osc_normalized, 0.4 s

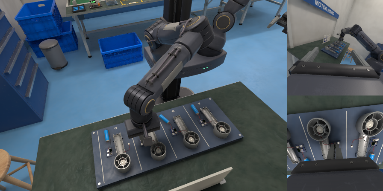R 534 -422 20, -1 0 -100, 1 -100 0, 4. L 377 234 246, 41 -91 -7, -88 -42 21, 110. Base. Camera 832 -475 575, -67 15 -72, 28 96 -6

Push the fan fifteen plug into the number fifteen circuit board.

[0.001, -0.003, 0.032, 0.000, 0.000, 0.000, 0.88, 0.001, -0.004, 0.000, 0.000, 0.000, 0.000, -1.00, 0.000, 0.000, 0.000]
